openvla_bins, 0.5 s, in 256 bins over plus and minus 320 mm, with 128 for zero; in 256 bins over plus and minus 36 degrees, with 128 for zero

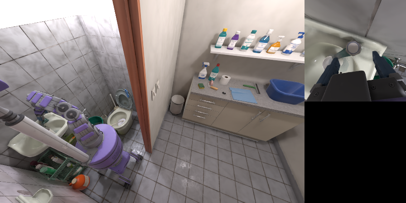R -1163 154 1083, -41 68 61, -15 -71 69, 88. Base. Camera 1785, -3 -69 -73

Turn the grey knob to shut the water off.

115 136 134 129 113 119 222 128 128 128
